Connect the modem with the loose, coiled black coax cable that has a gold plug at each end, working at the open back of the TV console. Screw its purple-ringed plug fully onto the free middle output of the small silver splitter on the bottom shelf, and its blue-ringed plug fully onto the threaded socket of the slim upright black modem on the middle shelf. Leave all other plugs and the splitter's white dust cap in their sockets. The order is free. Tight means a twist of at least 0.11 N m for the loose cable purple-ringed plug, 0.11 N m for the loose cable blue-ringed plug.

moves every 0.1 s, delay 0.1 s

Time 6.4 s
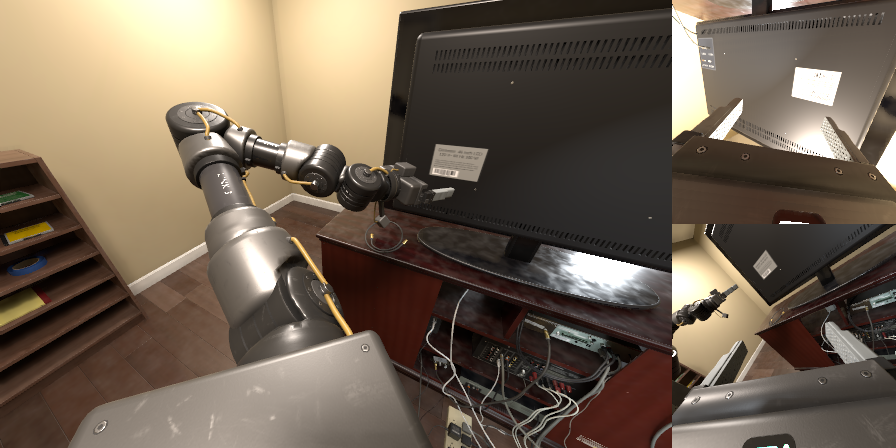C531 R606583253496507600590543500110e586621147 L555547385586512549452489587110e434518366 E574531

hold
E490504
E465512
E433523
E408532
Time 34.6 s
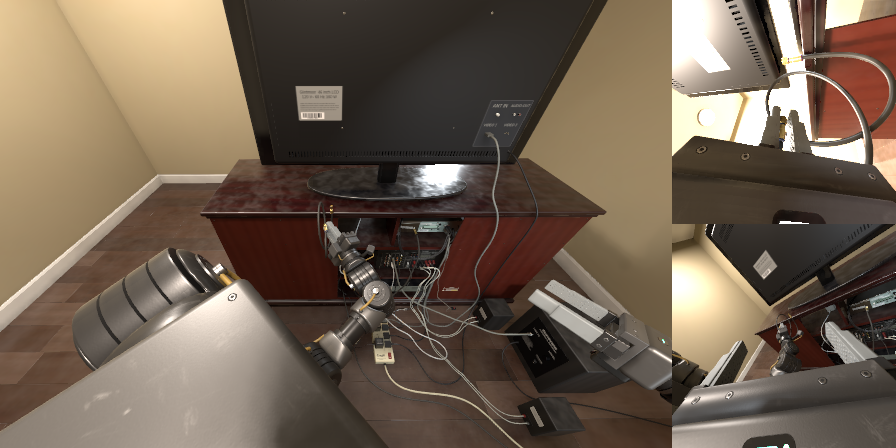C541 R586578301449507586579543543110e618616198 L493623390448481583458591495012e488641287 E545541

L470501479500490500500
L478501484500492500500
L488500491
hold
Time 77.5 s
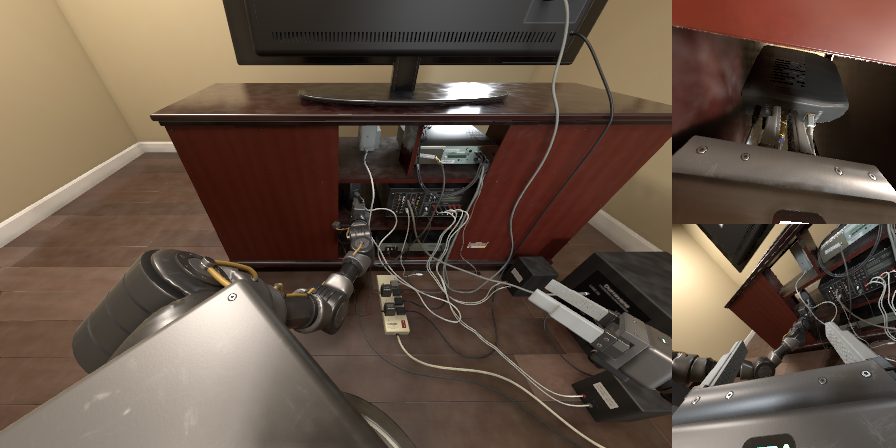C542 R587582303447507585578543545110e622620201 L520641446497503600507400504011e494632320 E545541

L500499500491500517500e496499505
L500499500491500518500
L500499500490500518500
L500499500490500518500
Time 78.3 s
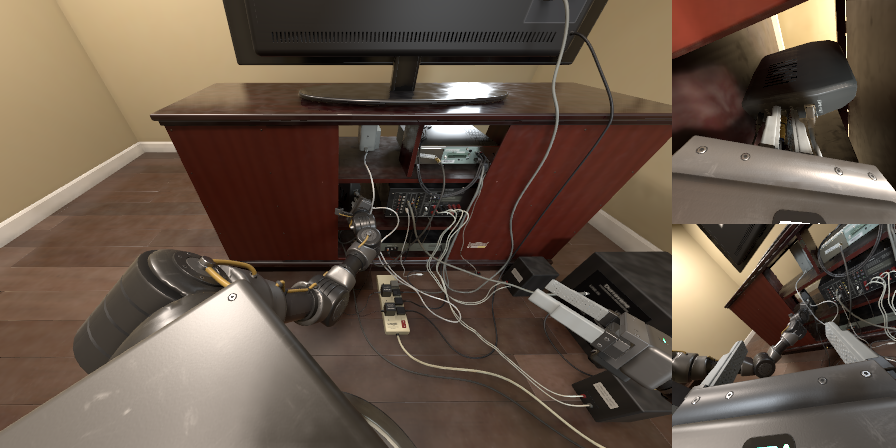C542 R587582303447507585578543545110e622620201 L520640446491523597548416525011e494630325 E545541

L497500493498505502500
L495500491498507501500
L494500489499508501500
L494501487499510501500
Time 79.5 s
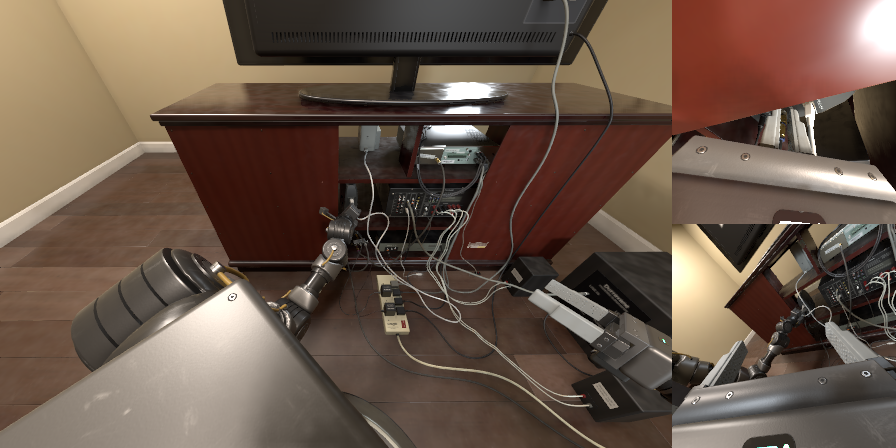C542 R587582303447507585578543545110e622620201 L514640432520528594563423510011e469642314 E545541

L498501496500502501500
L499501498
hold
hold
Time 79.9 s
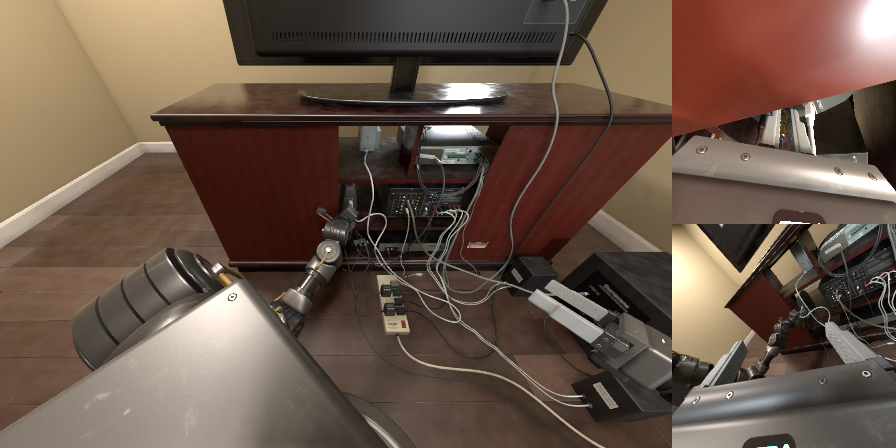C542 R587582303447507585578543545110e622620201 L513640431523528593564423507011e466643313 E545541

hold
L500501500500500500510
L500501500500500500507
hold
hold
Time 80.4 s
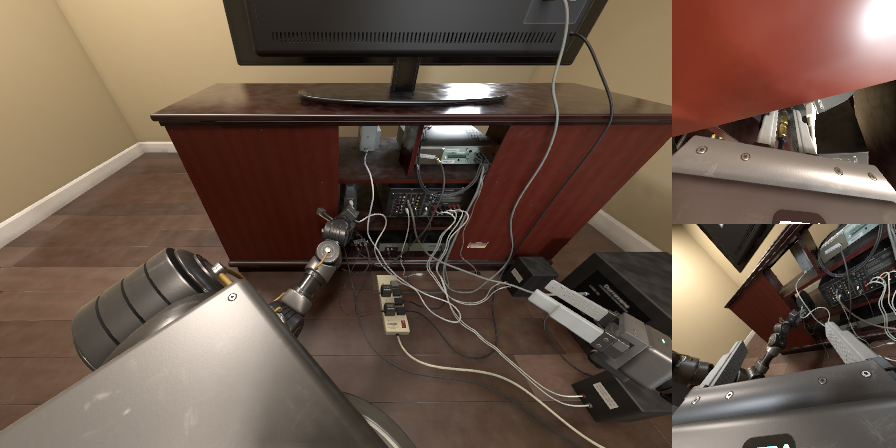C542 R587582303447507585578543545110e622620201 L513640430523528593564423507021e466643313 E545541

L500499501501500491500
L501500501502500476500
L501502501504500461500
L500502501505500449500
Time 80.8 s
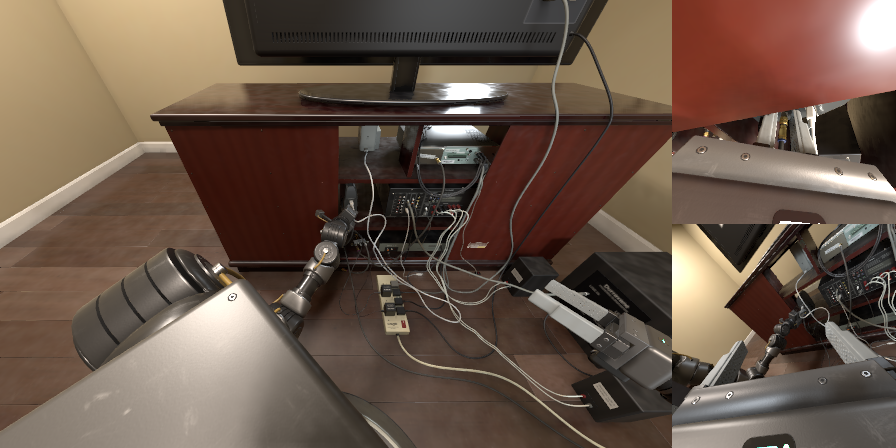C542 R587582303447507585578543545110e622620201 L513640431526523594553416506018e466644311 E545541

L500502500506500442500
L500501499507500440500
L501501499507500440500
L500501500507500439500
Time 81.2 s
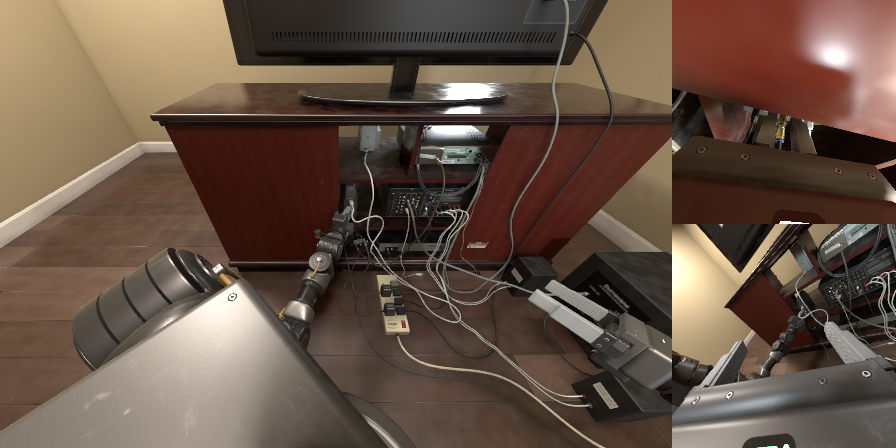C542 R587582303447507585578543545110e622620201 L514641431532493594484401498018e473645305 E545541

L500500500507500439500
L500499500507500440500
L501499500506500444500
L501498500506500450500
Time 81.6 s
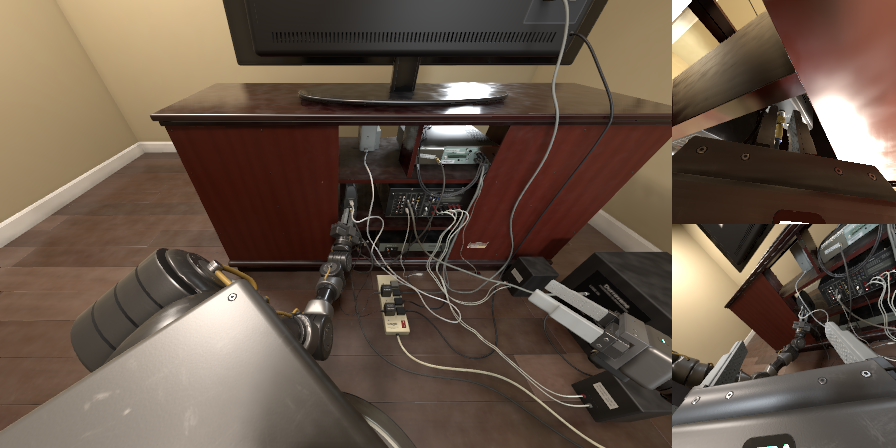C542 R587582303447507585578543545110e622620201 L514642431513463592417445490019e488641308 E545541

L501498500504500463481
L500499500502499481500
hold
hold
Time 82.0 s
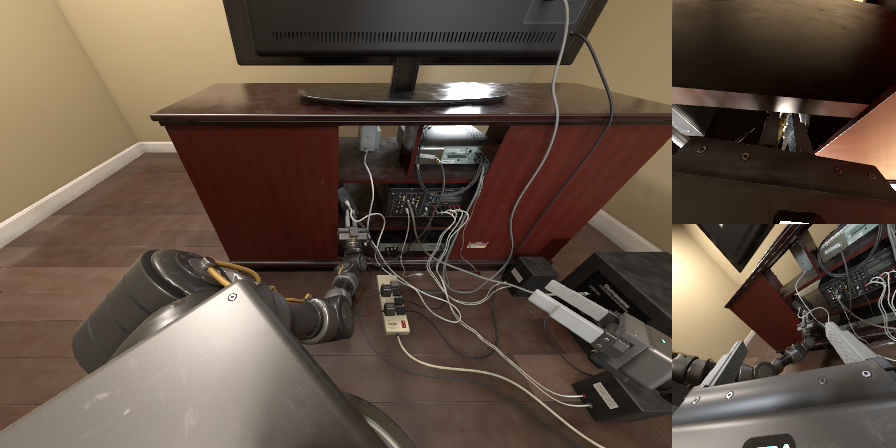C542 R587582303447507585578543545110e622620201 L514642431492456589401493488012e498634314 E545541

L501500500500500500500
hold
hold
hold
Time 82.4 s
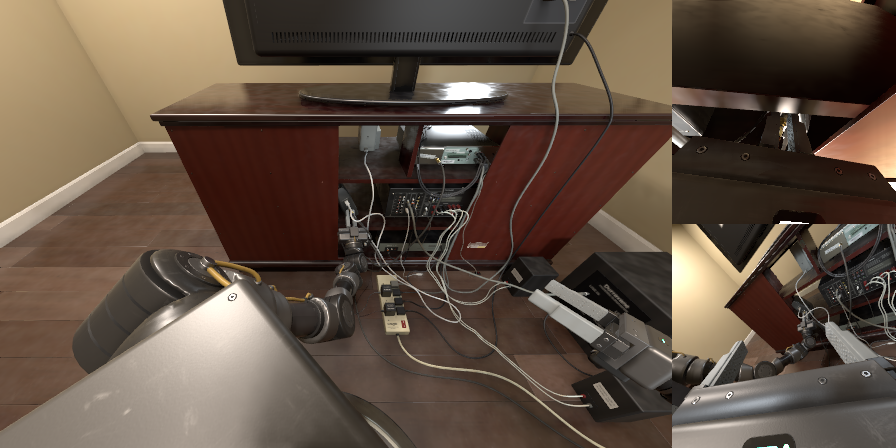C542 R587582303447507585578543545110e622620201 L514642431492455589401493487012e499634315 E545541

hold
L500499500499499506500
L501499500498498512500
L502499501497497521500
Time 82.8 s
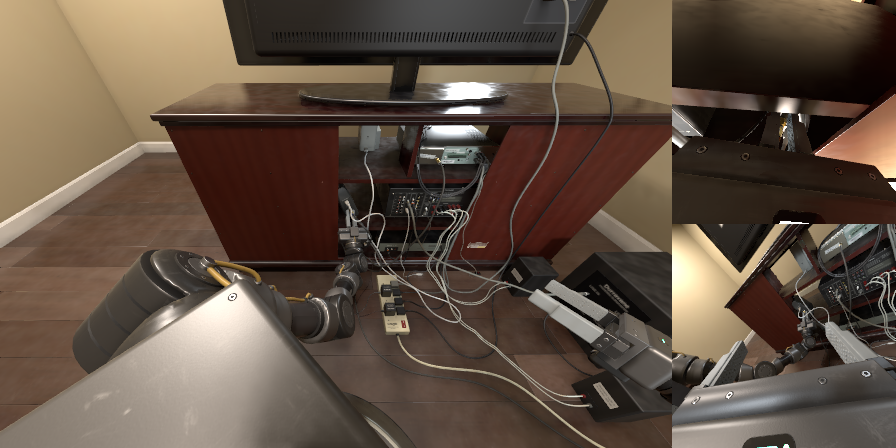C542 R587582303447507585578543545110e622620201 L514642431492456589401491487012e498634314 E545541

L503499501497496526500
L503498501496496532500
L503499501495495534500
L503498501494495535500
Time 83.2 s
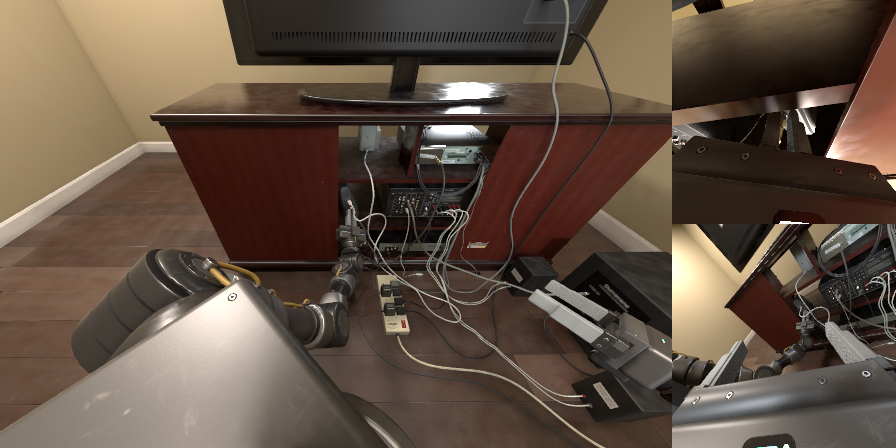C542 R587582303447507585578543545110e622620201 L515642431502460592410459484011e495637311 E545541

L503498501493495535500e484511488
L503498500493495535500
L503498500492495535500
L503498500492496535500
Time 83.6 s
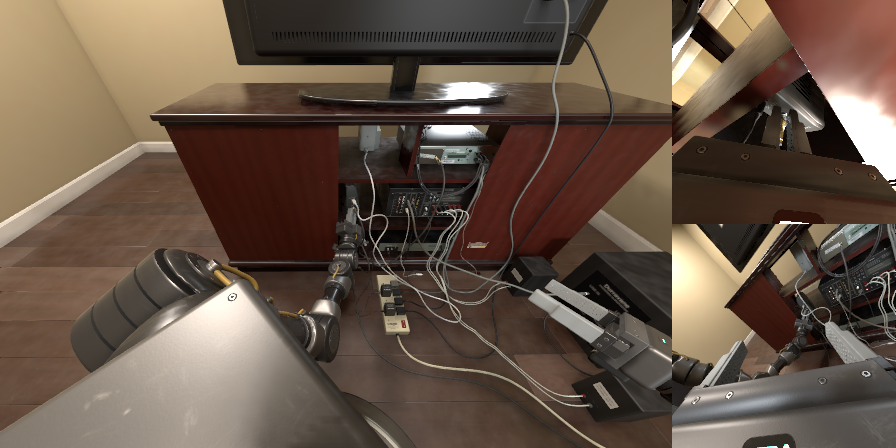C542 R587582303447507585578543545110e622620201 L516641432512473596441421486010e489641306 E545541

L502498500492496534500
L502498500492497532500
L502497501492498530500
L501497500493499526500
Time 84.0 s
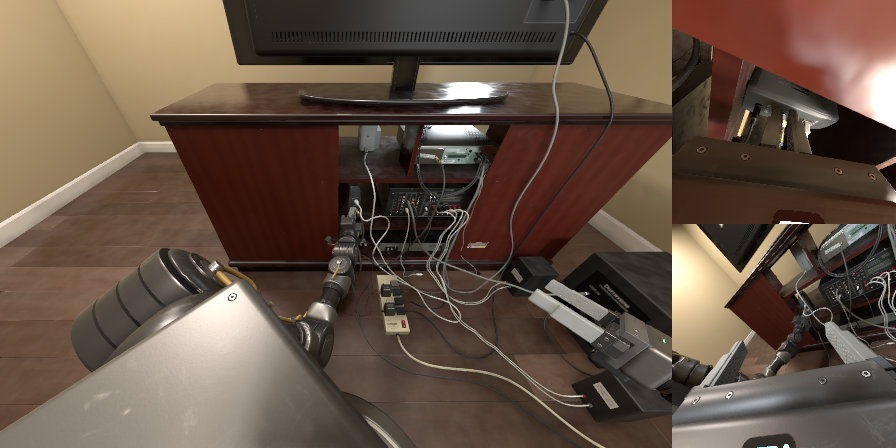C542 R587582303447507585578543545110e622620201 L518641432515492599483402495010e486643304 E545541

L500497500495500521500
L500498500497500513500
L500499500
L500499500501500501500
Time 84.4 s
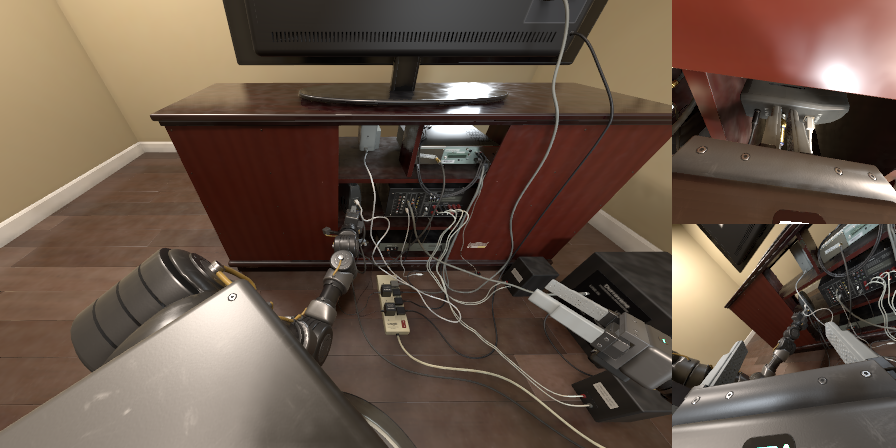C542 R587582303447507585578543545110e622620201 L518640432515506599512401504010e485643305 E545541

hold
hold
L500500500500500500510
L500500500500500500508
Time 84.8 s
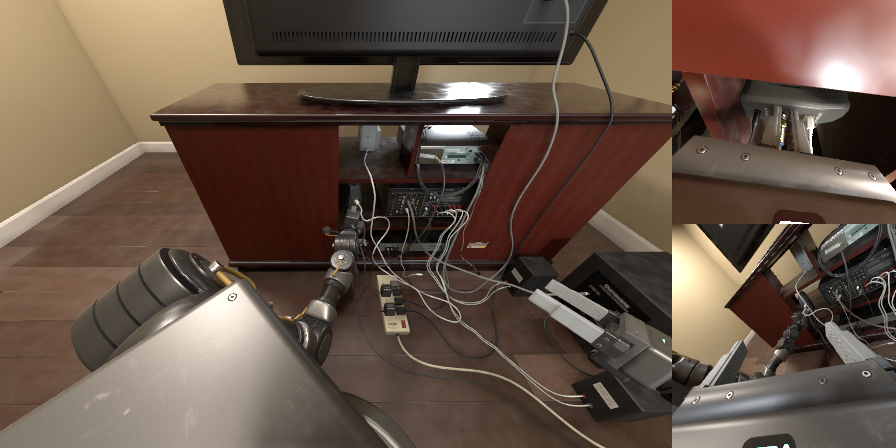C542 R587582303447507585578543545110e622620201 L518640432515506599513401504010e485643305 E545541

hold
hold
L501500500503500491500
L503501500507501475500
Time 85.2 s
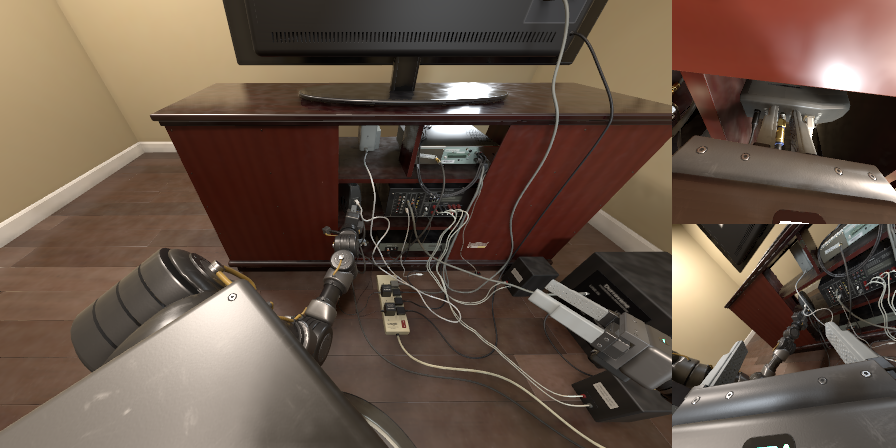C542 R587582303447507585578543545110e622620201 L518640432515505599512401504018e485643305 E545541

L503502500511501461500
L503502500513501456500
L501501500513500455500
L501501500513500455500
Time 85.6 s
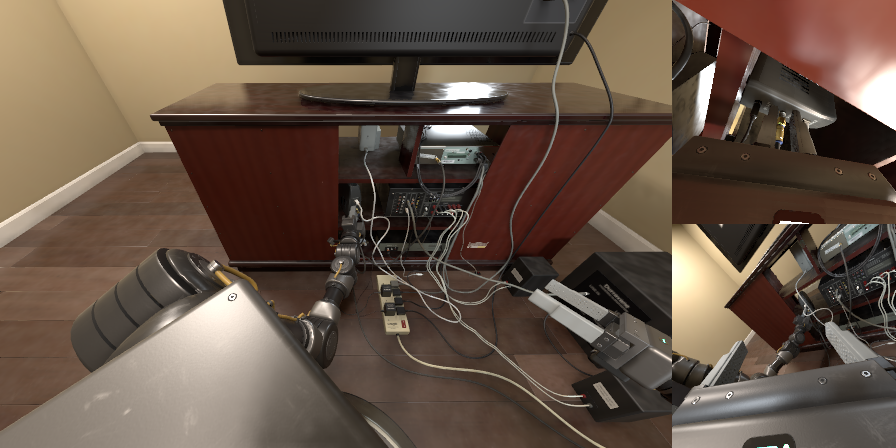C542 R587582303447507585578543545110e622620201 L519641432514486598471405491018e489642304 E545541

L501500500510500464482
L501500500506500481500
L500499500502500494500
hold
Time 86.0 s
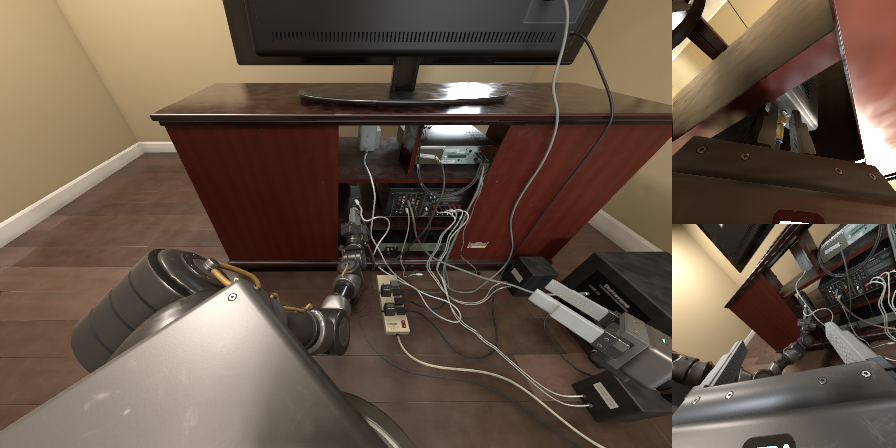C542 R587582303447507585578543545110e622620201 L519642432503468595431431479012e496637308 E545541

L499498500
hold
L499498500497500511500
L499498501492500529500
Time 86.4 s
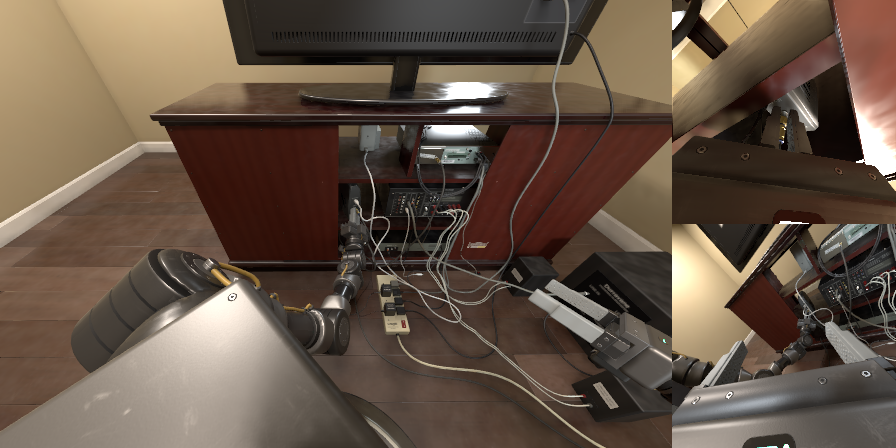C542 R587582303447507585578543545110e622620201 L519641432503469595431430479011e496637308 E545541

L499498500488500545500
L500497499486500551500
L500497499486500553500e477508499
L500497499486500552500
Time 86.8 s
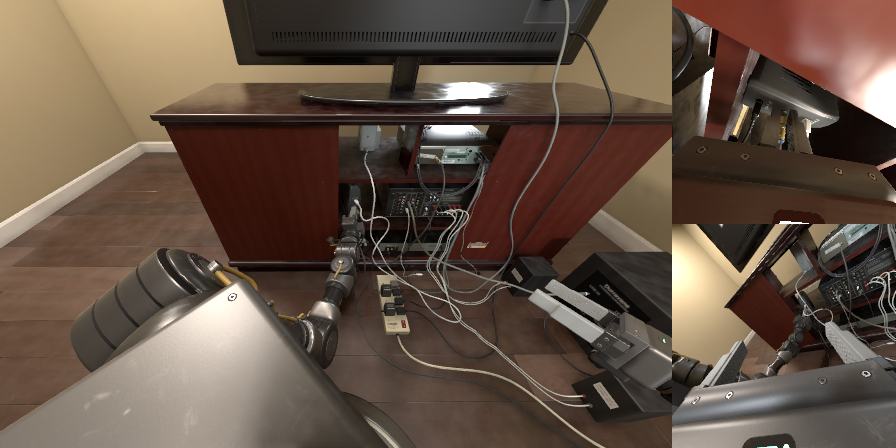C542 R587582303447507585578543545110e622620201 L519641432515492599482402495011e489642304 E545541

L500498500489500541510
L500499500494500522507
L500499500
L500499500501500501500
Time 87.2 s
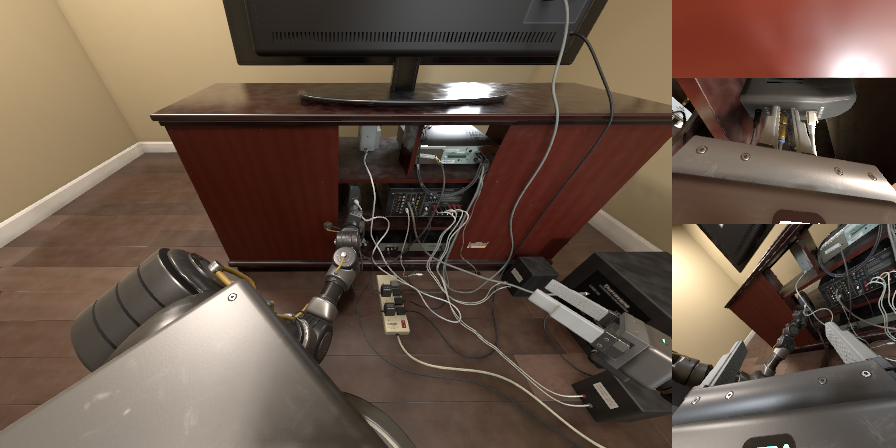C542 R587582303447507585578543545110e622620201 L519640432514513598527404509019e485642306 E545541

L500500500504500490500
L500501500509500471500
L500503500513500455500
L500502500515501448500
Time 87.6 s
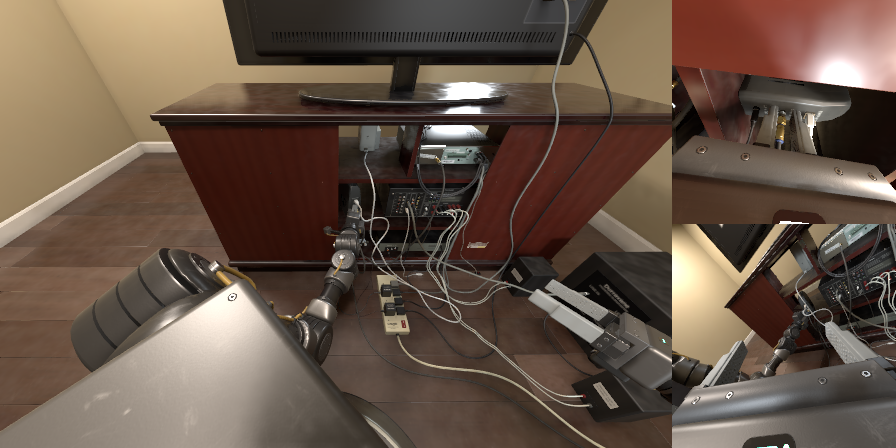C542 R587582303447507585578543545110e622620201 L519640432516502599505400501018e485642305 E545541

L501502500515501447500
L500501500515501448500
L501501499512500458482
L500500499507500477500
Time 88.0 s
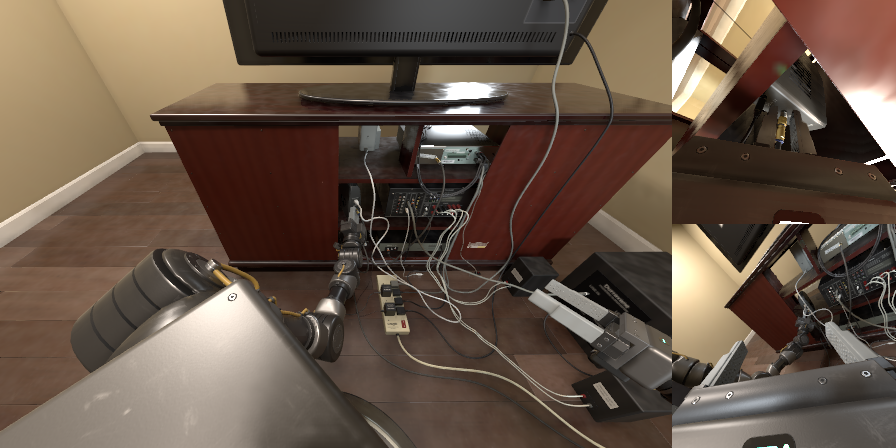C542 R587582303447507585578543545110e622620201 L519641432507472596440422482018e492640306 E545541

hold
L500498500500500499500
L500498500497500510500
L499498500492499529500
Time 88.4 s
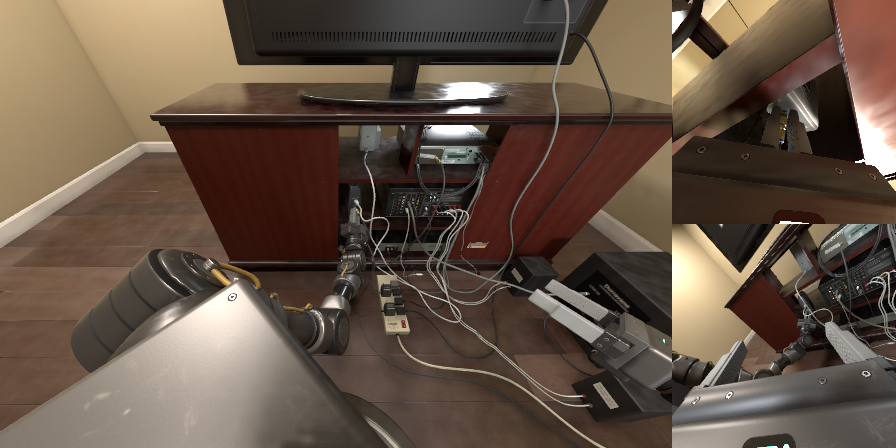C542 R587582303447507585578543545110e622620201 L519642432503468595431431479011e496637309 E545541

L499498500488500546500
L499497500486500552500
L499497500486500552500e477508499
L500497499486500552500
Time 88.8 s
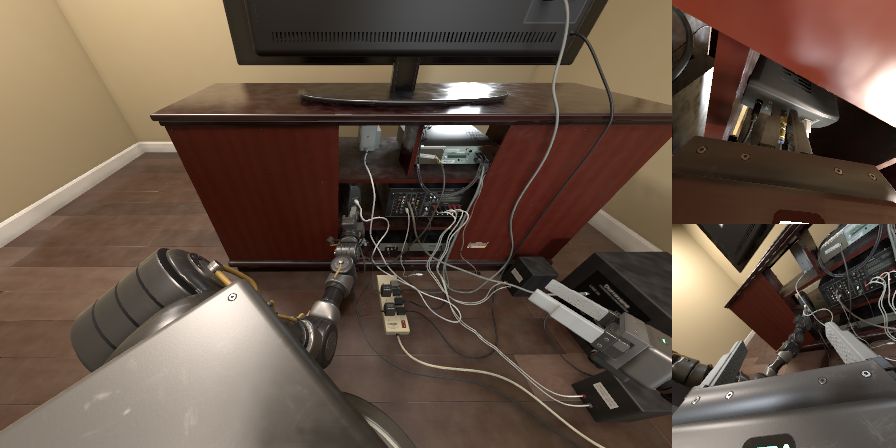C542 R587582303447507585578543545110e622620201 L519641432515492598482402495011e488642304 E545541

L500497499489500542500
L500498499495500523500
hold
hold
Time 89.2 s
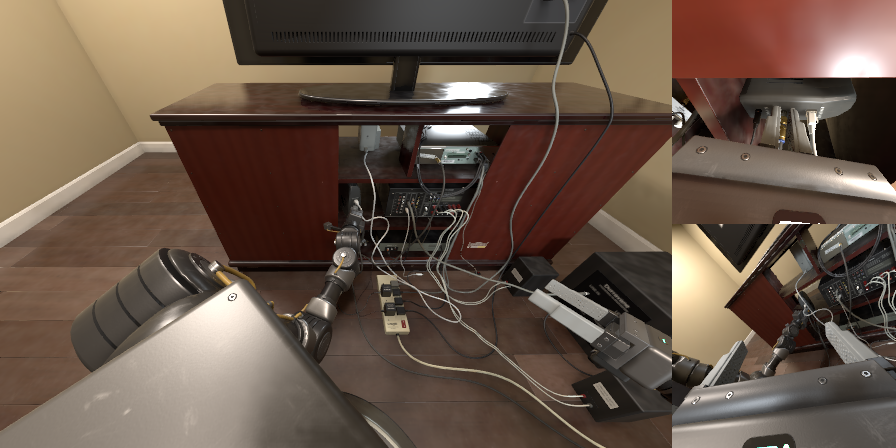C542 R587582303447507585578543545110e622620201 L519640432514513598528404508011e484642306 E545541

hold
hold
hold
hold
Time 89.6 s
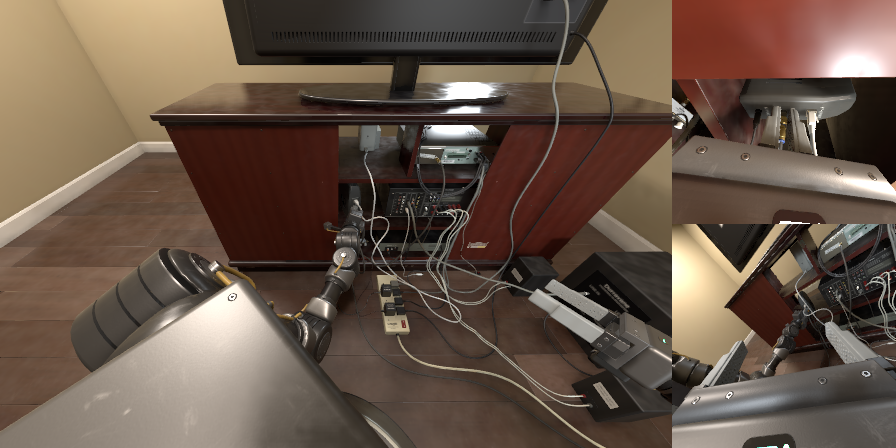C542 R587582303447507585578543545110e622620201 L519640432514512598527404508011e484642306 E545541

hold
L500499500500500500510
L500499500500500500507
hold
hold
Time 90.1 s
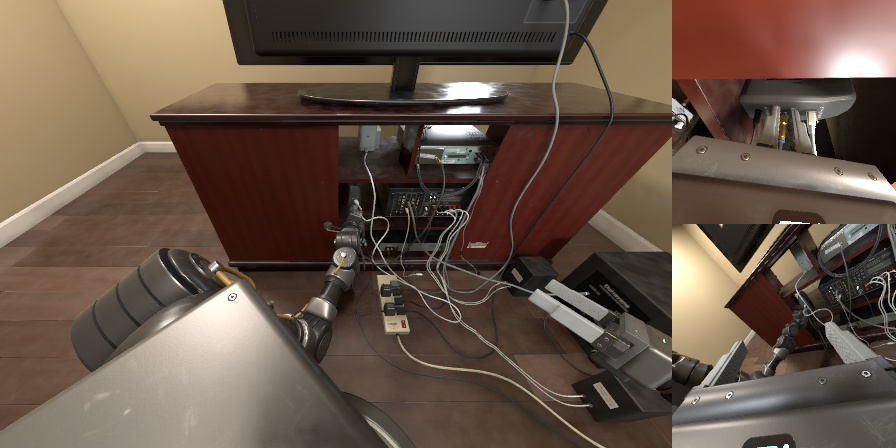C542 R587582303447507585578543545110e622620201 L519640432514512598527404508019e484642306 E545541

L500501500501500498500
L500501500504500484500
L499502500508500469500
L499502499510500464500
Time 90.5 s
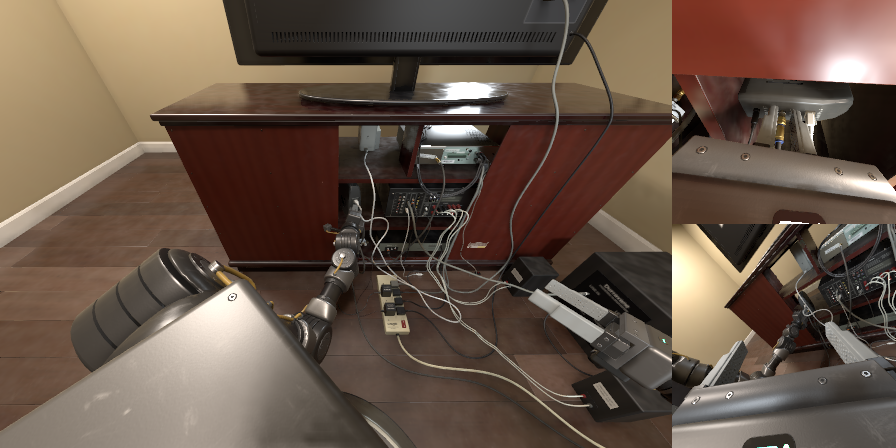C542 R587582303447507585578543545110e622620201 L519640432516507599515401504018e484642306 E545541

L499501499510500468500
L500500499506500479500
L500500500503500489482
hold
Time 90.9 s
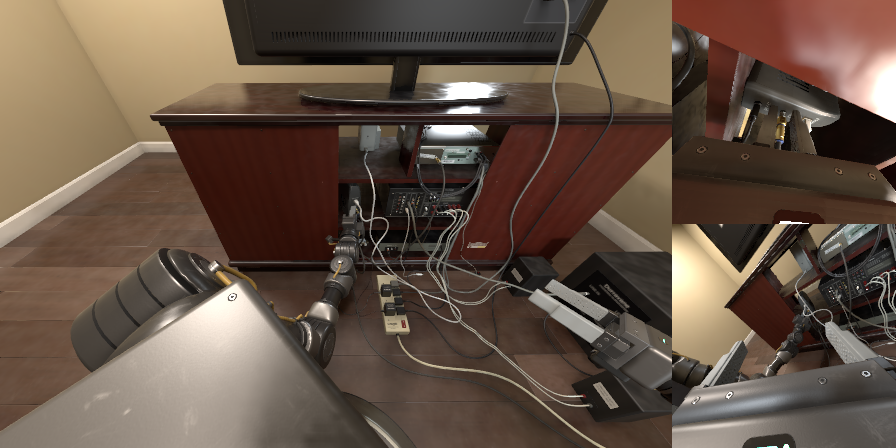C542 R587582303447507585578543545110e622620201 L518641432515490598478403493018e487642304 E545541

hold
hold
L500499501500500503500
L500498501496500515500
L500498500492500529500
